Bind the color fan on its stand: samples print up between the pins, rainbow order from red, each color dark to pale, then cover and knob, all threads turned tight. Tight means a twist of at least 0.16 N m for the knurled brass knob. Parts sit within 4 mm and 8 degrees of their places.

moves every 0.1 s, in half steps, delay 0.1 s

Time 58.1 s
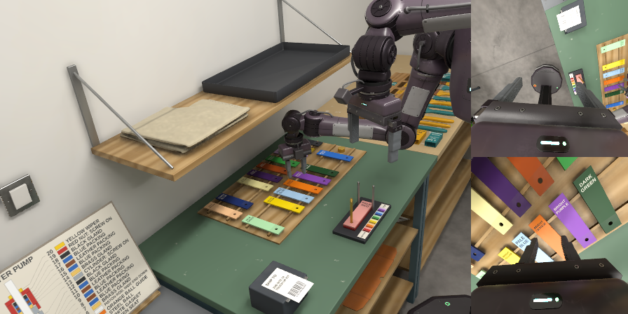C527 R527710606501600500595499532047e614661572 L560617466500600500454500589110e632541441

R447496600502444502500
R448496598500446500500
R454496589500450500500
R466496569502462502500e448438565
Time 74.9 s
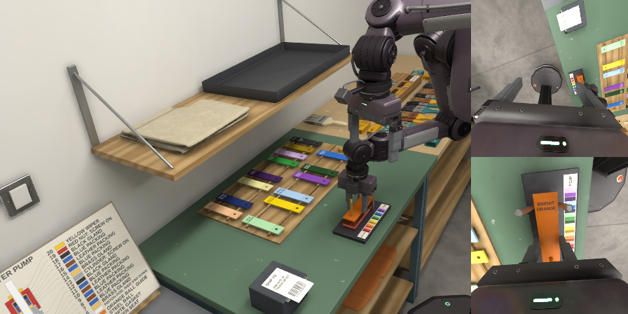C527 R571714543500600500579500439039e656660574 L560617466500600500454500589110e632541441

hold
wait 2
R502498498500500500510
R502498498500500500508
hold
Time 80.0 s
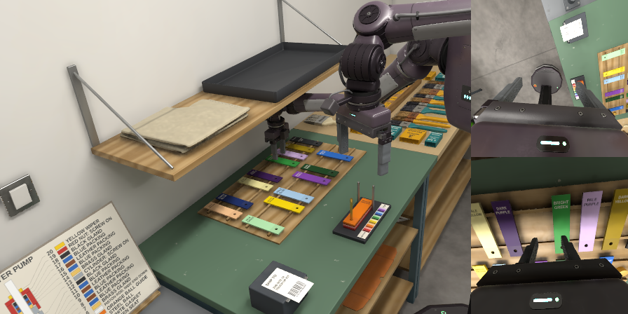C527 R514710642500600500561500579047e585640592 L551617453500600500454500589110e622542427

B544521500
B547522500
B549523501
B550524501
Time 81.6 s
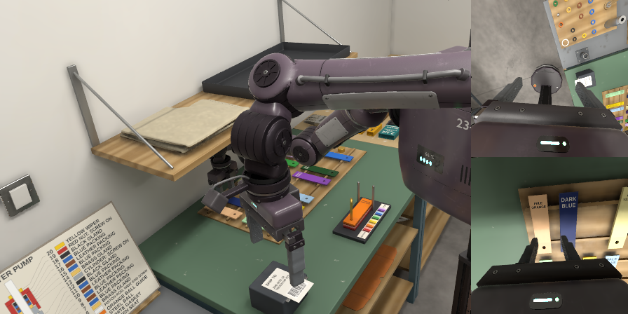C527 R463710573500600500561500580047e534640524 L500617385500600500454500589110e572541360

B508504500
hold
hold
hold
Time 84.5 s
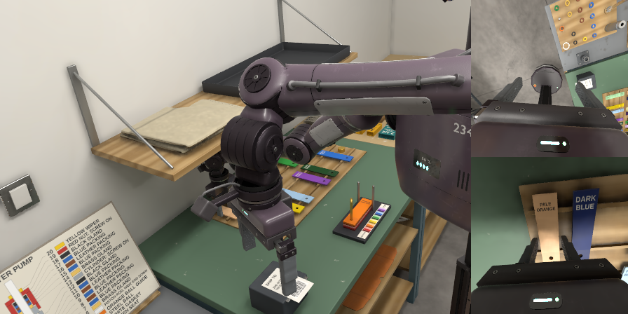C527 R461721571500600500561500579047e530637523 L497617381500600500454500589110e569541356

hold
R504496499502500500460
hold
hold
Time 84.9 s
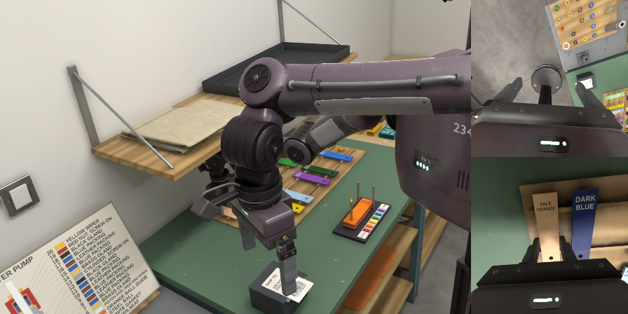C527 R461721571499600500561500579039e530637522 L497617381500600500454500589110e569541356

R505484497
R505460497500502500500
R507452495500510500500
R512464492498524500500
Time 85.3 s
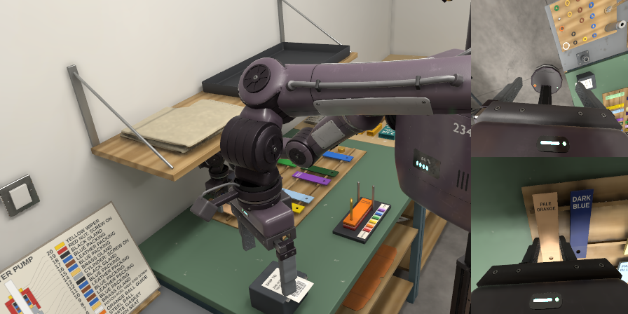C527 R461715571500600501562500578039e532639522 L497617381500600500454500589110e569541356

R517478489498538500500
R519486486500550500500
R521490486500558500500
R523492486500560500500
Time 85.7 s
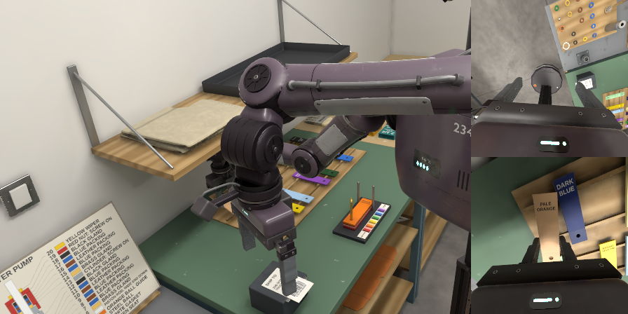C527 R464711569500600500584500554039e535645517 L497617381500600500454500589110e569541356

R523490486500560500500
R523492486500560500500
R519492487500550500500
R514494491500538500500
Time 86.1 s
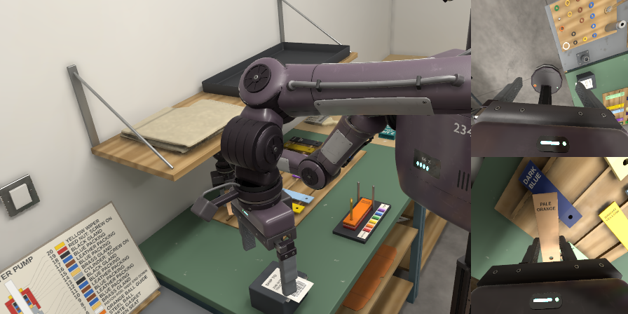C527 R468710566500600500599500512039e538651510 L497617381500600500454500589110e569541356

R511494494500524500500
hold
hold
hold
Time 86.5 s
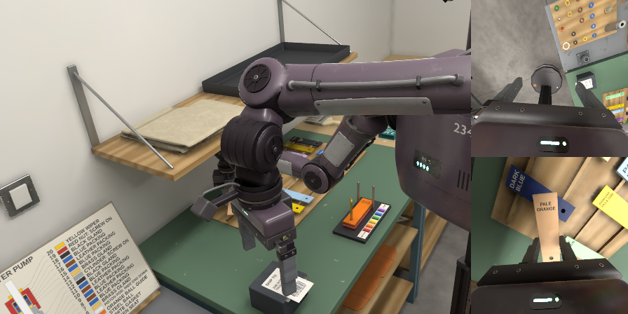C527 R470709565500600500600500497039e540652507 L497617381500600500454500589110e569541356

hold
hold
R500498500
hold
R502498500
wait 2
B498499500
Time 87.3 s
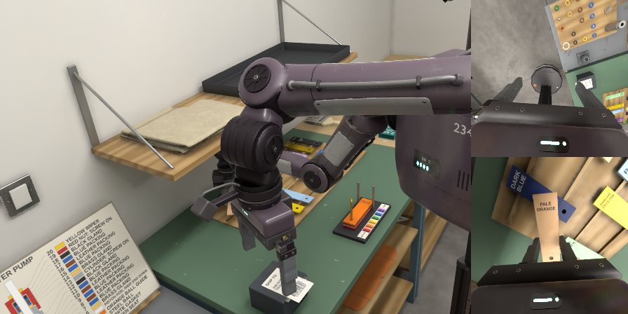C527 R469710565500600500600500497039e540652508 L497617381500600500454500589110e569541356

B493497500
B486494500
B479490500
B472486500
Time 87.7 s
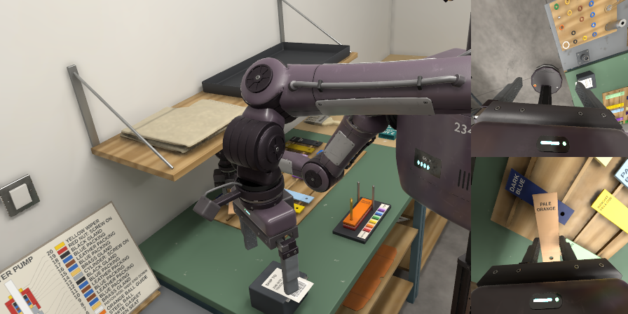C527 R471710567500600500600500497039e542652510 L499617383501600500454500589110e571541358

B466483500
B460481500
B454479500
B450477500
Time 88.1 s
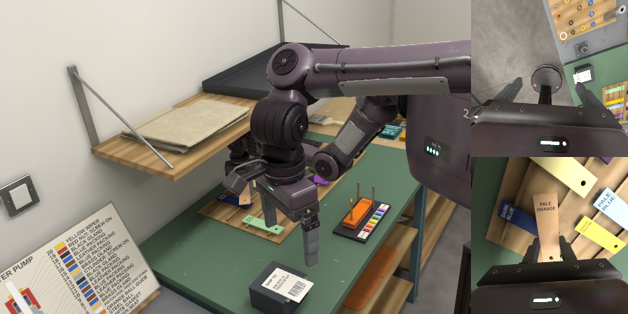C527 R481710581500600500600500497039e551652524 L509617397500600500454500589110e581541372

B446475500
B443473499
B440471499
B438471500
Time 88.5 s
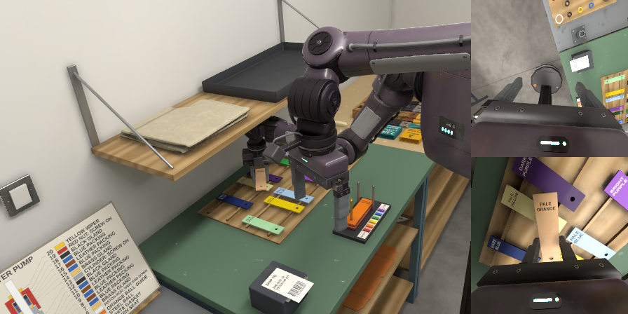C527 R497709601500600500600500497039e567652544 L525617417500600500454500589110e597541392

B437470500
L505500497 B437470500
B438471500
B439472500
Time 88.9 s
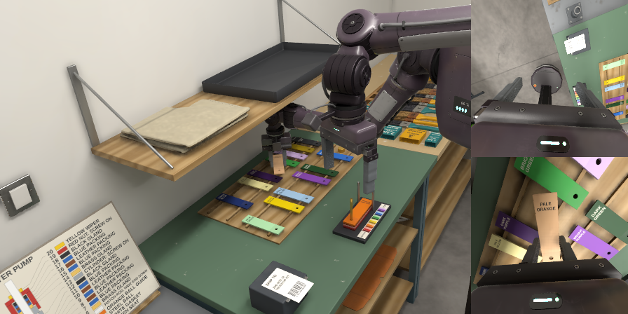C527 R516710627500600500600500497039e586652569 L543617443500600500454500589110e615541417

B442473500
B445474500
B448475499
B453478499
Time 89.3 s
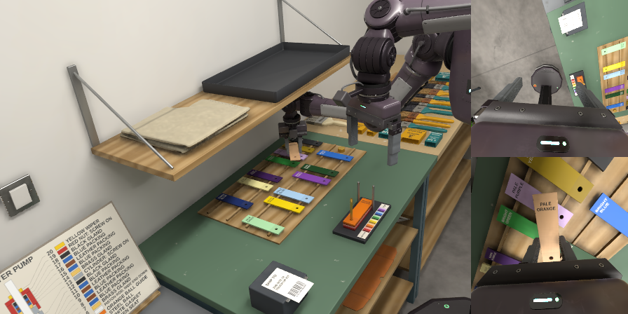C527 R533710649500600500600500497039e603652592 L561617465500600500454500589110e633542440

B458481500
B464483500
B470485500
B477489500
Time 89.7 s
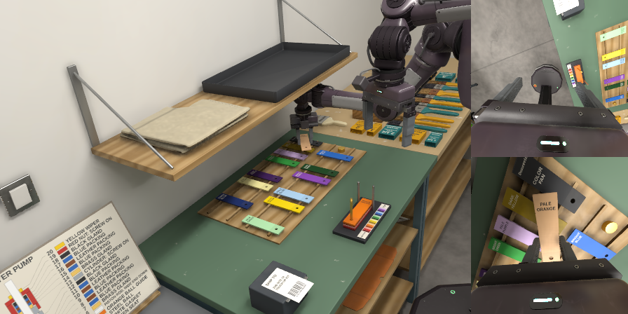C527 R546710666500600500600500497039e616652608 L574617482500600500454500589110e645542457

B484493500
B491496500
hold
hold
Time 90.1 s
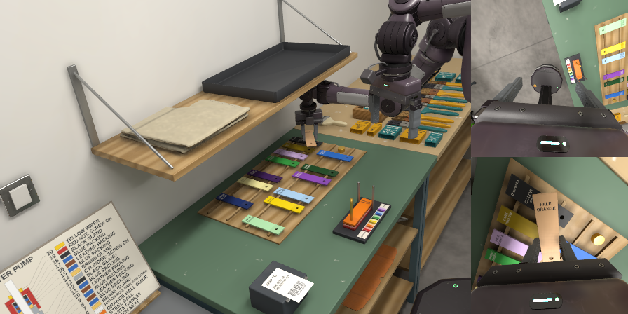C527 R551710673500600500600500497039e621652615 L579617489500600500454500589110e650542463

hold
hold
hold
R509492475500504500500
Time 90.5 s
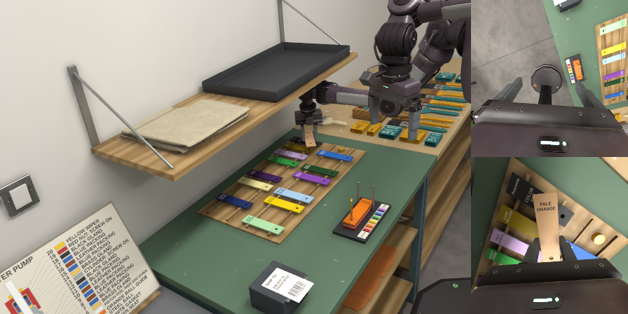C527 R551710672500600500600500497039e621652615 L578617488500600500454500589110e650542463

R512486443500508500500
R516480413500510500500
R517474395500514500500
R519474386500516500500
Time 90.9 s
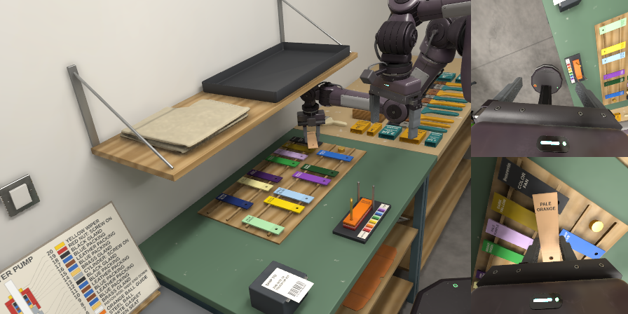C527 R553707662500600500600500492039e626657607 L579617489500600500454500589110e651541463

R521474388500516500500
R521474388498514500500
R518476389498516500500
R519476387498516500500
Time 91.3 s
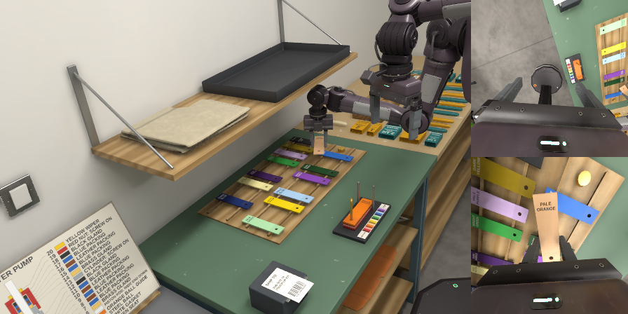C527 R557701637499600500598501480039e636662595 L579617489500600500454500589110e650541464

R521474386498516498500e536506473
R519474387500516500500e533504478
R519476387500514500500
R521476388498514500500
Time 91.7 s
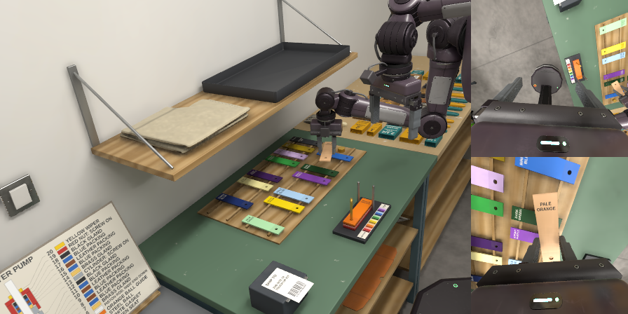C527 R560696612499600500595501468039e645664589 L579617489500600500454500589110e650541464

R521476388498516500500
R519482387500516500500
R519488386500516500500
R521494386498516500500
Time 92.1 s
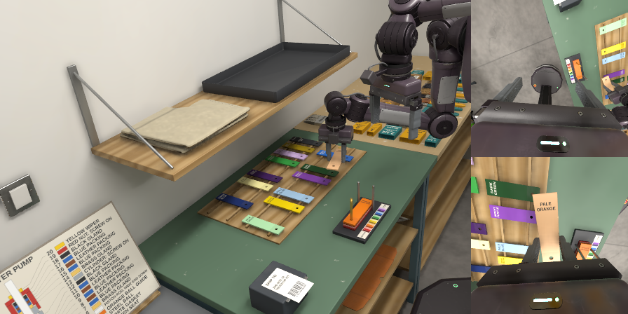C527 R564691587499600500590501457039e651664589 L579617489500600500454500589110e650541464

R521498386498516500500
R519498386500516500500e483500494
R518498389500514500500
R518500402500512500500
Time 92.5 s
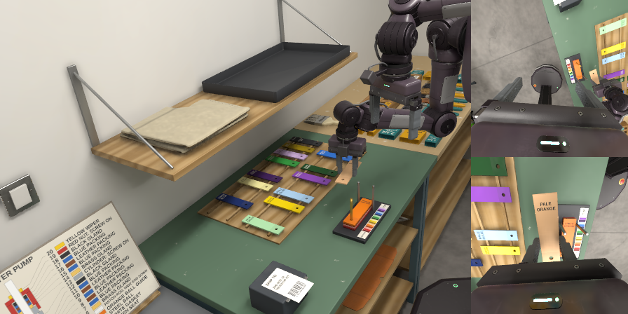C527 R568691562500600500584500446039e650664590 L579617489500600500454500589110e650541464

R514500419500512500500 L504500499
R510508449498508500500
R505514475
R504510491
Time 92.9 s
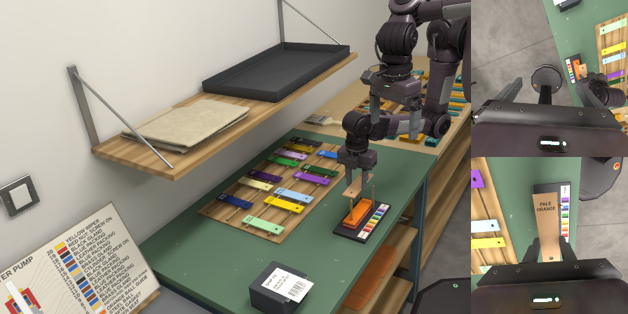C527 R571692544500600500580500440039e645664588 L579617489500600500454500589110e650541464

R502502498500500502500
hold
hold
hold
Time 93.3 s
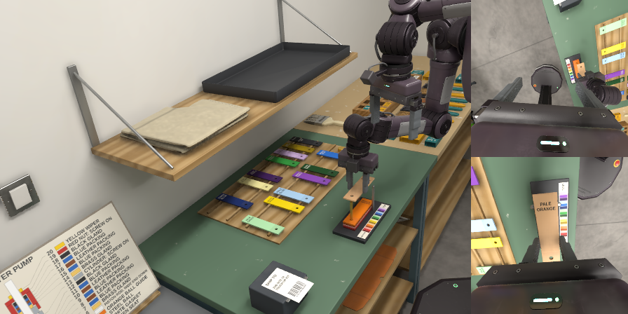C527 R571693543500600500580500439039e646664588 L579617489500600500454500589110e650541464

hold
R502500500
R502500502
R502500502
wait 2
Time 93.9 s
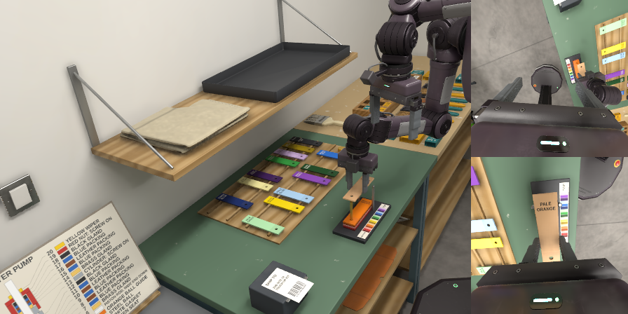C527 R571694543500600500580500439039e646664588 L579617489500600500454500589110e650541464

hold
R502500498
R502502498
R502506498
R502508498
R504510501
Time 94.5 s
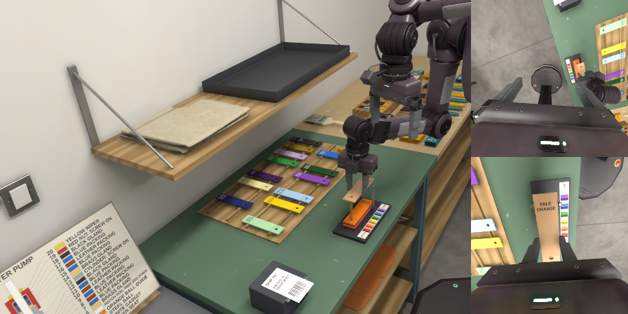C527 R571695543500600500580500439039e646664588 L579617489500600500454500589110e650541464

R504510501
R502510500
R502510498
R502508498
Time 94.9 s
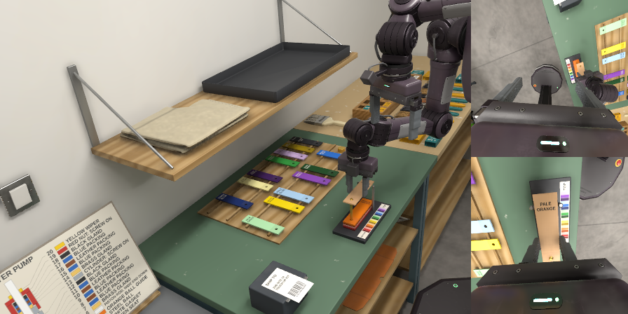C527 R571697543500600500580500439039e647664589 L579617489500600500454500589110e650541464

R502508500
R502504500500500498500
hold
hold
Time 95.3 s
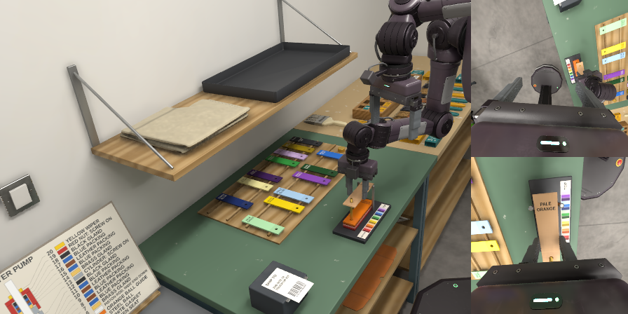C527 R571699543500600500580500439039e647664588 L579617489500600500454500589110e650541464

R502502498
R502518500
R504536501
R504552501
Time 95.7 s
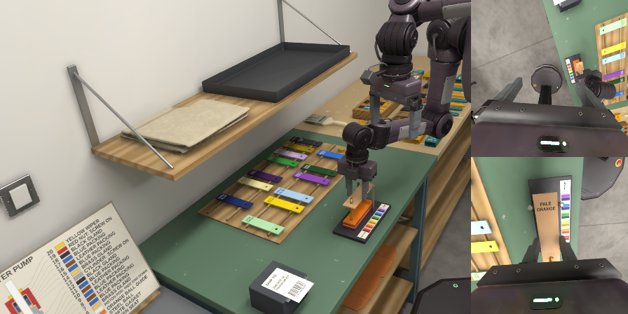C527 R571701543501600500579499439039e647664588 L579617489500600500454500589110e650541464

R502560500
R502552500500500502500
R502536498
R504516499
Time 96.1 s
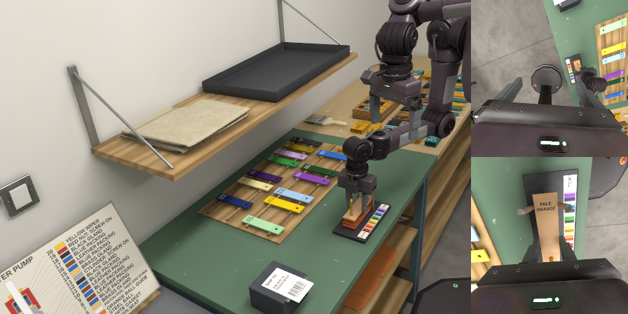C527 R571713543500600500579500439039e649664588 L579617489500600500454500589110e650541464

hold
R502500500
hold
R502500500500500500510
R502500500500500500508
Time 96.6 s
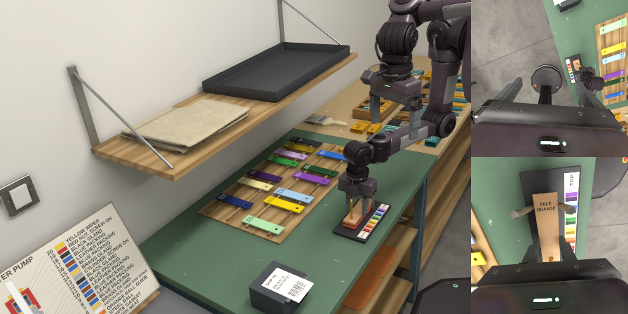C527 R571715543500600500579500439039e649664588 L579617489500600500454500589110e650541464

hold
hold
R502494500
R502476500
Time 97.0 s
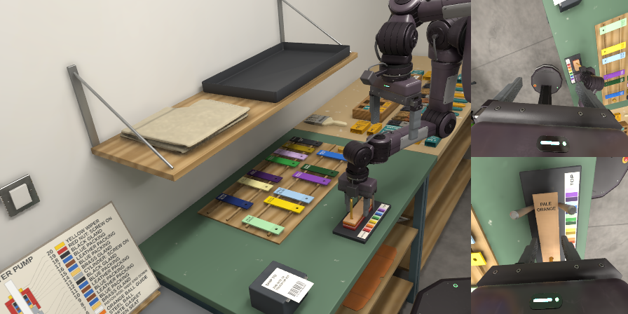C527 R571715543500600500579500439047e649664588 L579617489500600500454500589110e650542464

R497462504
R483468513
R466484528
R445494548500498500500
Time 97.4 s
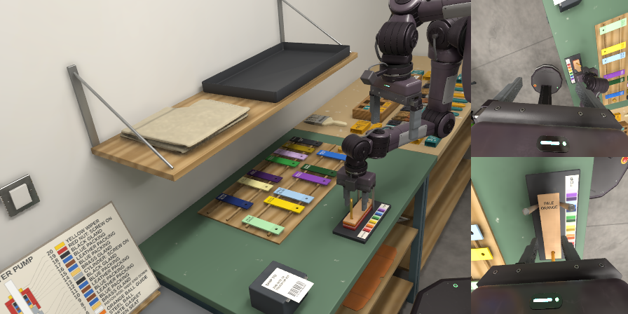C527 R569710544500600500579500439047e648664588 L579617489500600500454500589110e650541464

R434498566500494500500
R444498585500484500500
R464498599502472500500
R480498608502462502500
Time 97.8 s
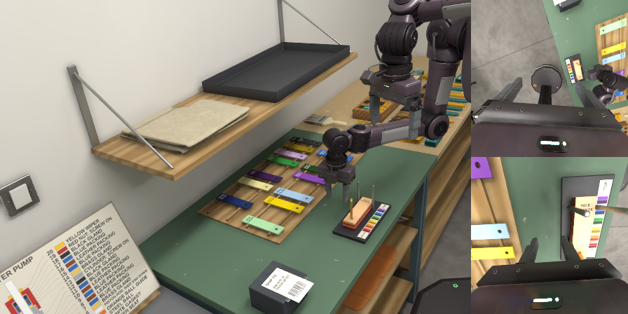C527 R556709558501600500583499444047e642663586 L578617489500600500454500589110e650541464

R489498614500458502500
R491498616500458500500
R489498616502456500500
R487498616502456500500e471496502
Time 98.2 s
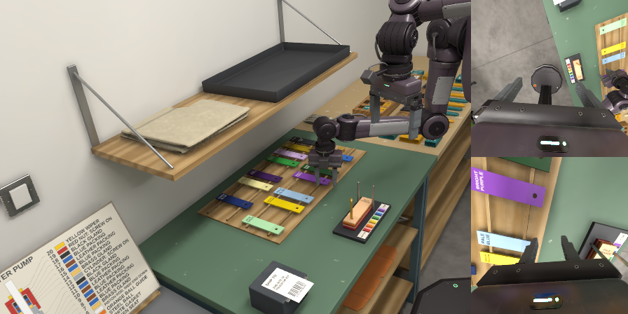C527 R552709584500600500596500472047e643663587 L579617489500600500454500589110e650541464

R487498616500456500500
R489498616500456500500
R488498618502456500500
R489498616502456500500
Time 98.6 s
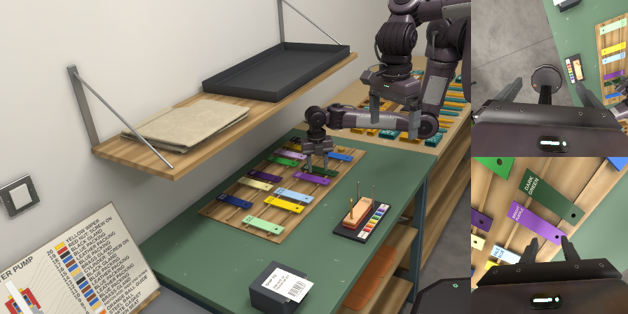C527 R549710610500600500600500505047e636662588 L578617489500600500454500589110e650542464

R489496616500456500500
R489496616500458500500
R489496616502458500500
R489496616502456502500
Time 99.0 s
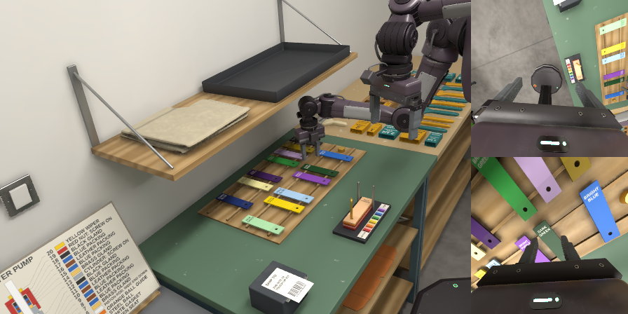C527 R546710636501600500593500538047e626659598 L579617489500600500454500589110e650541463

R491496616500456500500
R491496615500458500500
R490496608502460502500
R493498584502468500500
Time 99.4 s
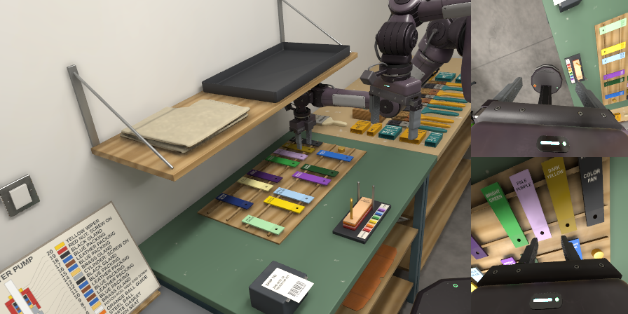C527 R543710662500600499575500566047e617650616 L579617489500600500454500589110e651541463

R496498558502478500500
R500496529502488500500
R503496507
hold
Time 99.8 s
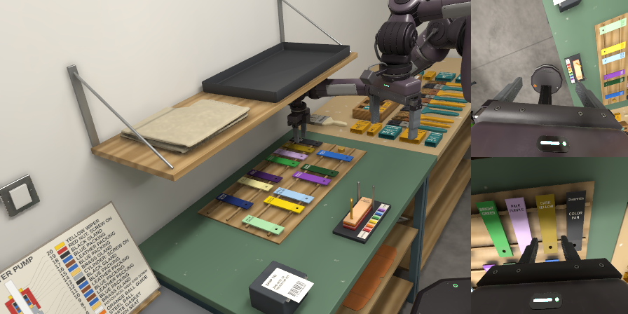C527 R542710676500600500561500579047e613641627 L579617489500600500454500589110e651541463

hold
hold
hold
R502520498
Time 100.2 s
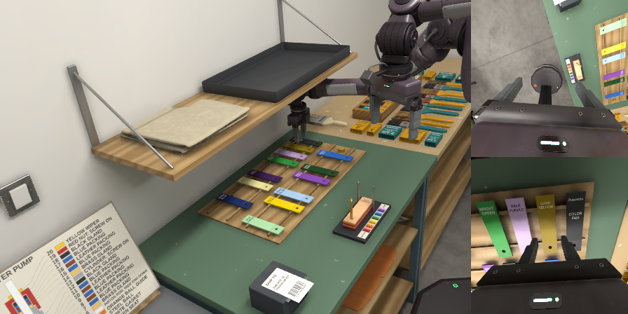C527 R541710676500600501561499579047e613641627 L579617489500600500454500589110e651541463

R501544496
R503548496
R502540498
R504522501500500502500
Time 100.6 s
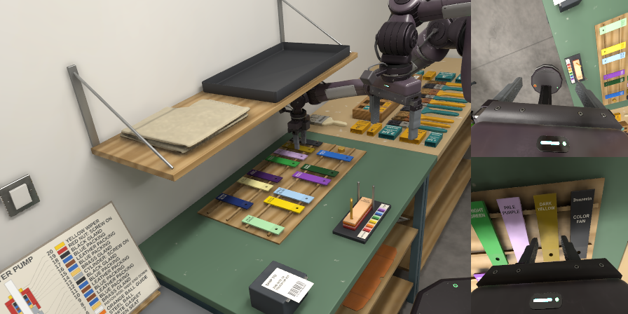C527 R541719676501600500561499579047e612639629 L579617489500600500454500589110e651541463

hold
R505496497
hold
hold
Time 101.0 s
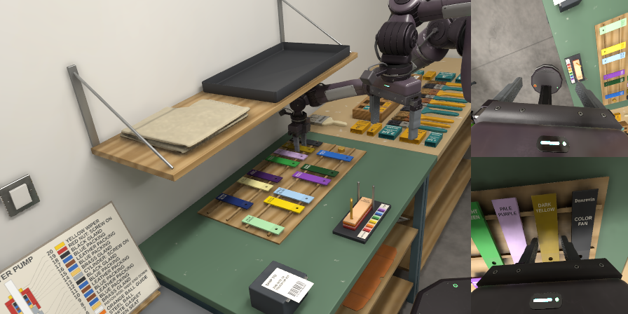C527 R541721676500600500561500579047e612638629 L579617489500600500454500589110e651541463

hold
hold
R505496495
hold
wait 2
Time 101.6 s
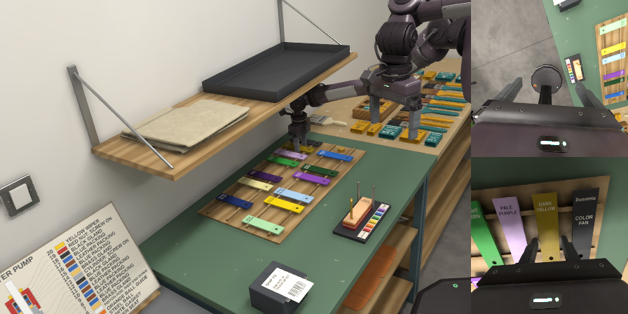C527 R541721675500600500561500579047e612638629 L579617489500600500454500589110e651541463

R504496499500500500460
R502496498500500500460
R502496498500500500460
hold
R505496497500500500460
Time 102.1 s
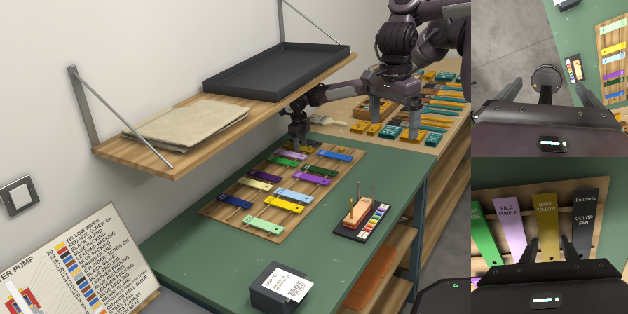C527 R541721676500600500561500579043e612638629 L579617489500600500454500589110e651541463

R505496497500500500490
R505494497500500500490
R503474496500500500490
R504454491500502500500e507508497
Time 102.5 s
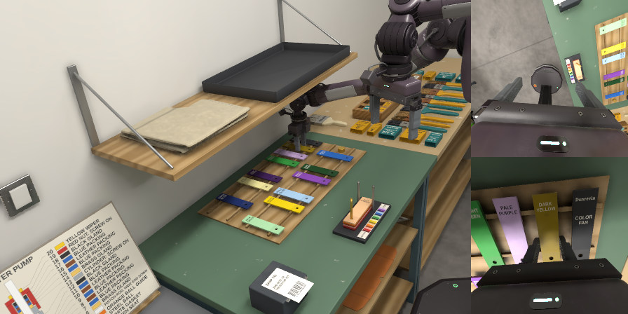C527 R541720675500600500562500579039e612638629 L579617489500600500454500589110e651541463

R509454477500514500500
R514468460500526500500
R517480436500540502500
R521488418500552500500
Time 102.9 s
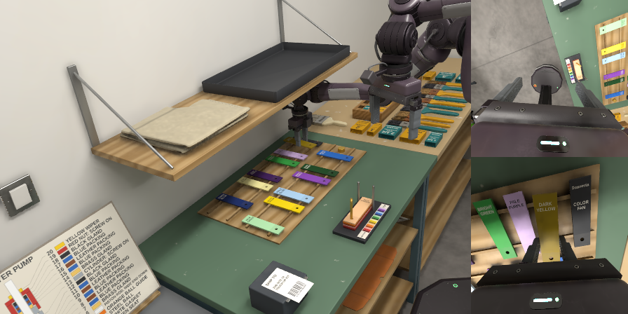C527 R543712669500600501572500569039e615644624 L579617489500600500454500589110e651542463

R522490411498558500500
R522490411498560500500
R522490411500560500500
R523490409500560500500
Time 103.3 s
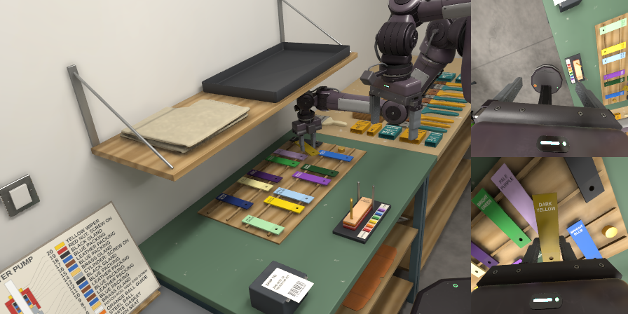C527 R547710650500600500595500531039e622656607 L579617489500600500454500589110e651542463

R524484401500558500500
R527478395500556500500
R528470391500548500500
R528462391498538500500
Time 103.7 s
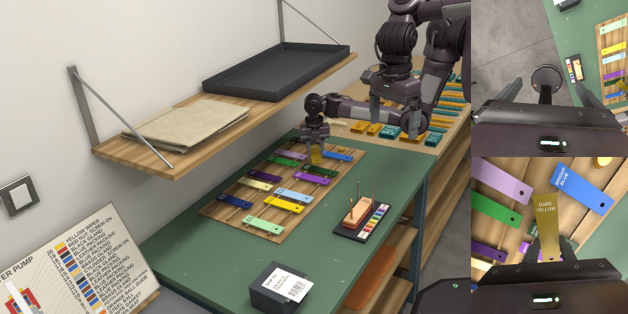C527 R552706628500600501599500488039e633662594 L579617489500600500454500589110e650542464

R526458391498530500500e534506464
R526458391500528500500e532504472
R526458391500528500500
R527460389500526500500
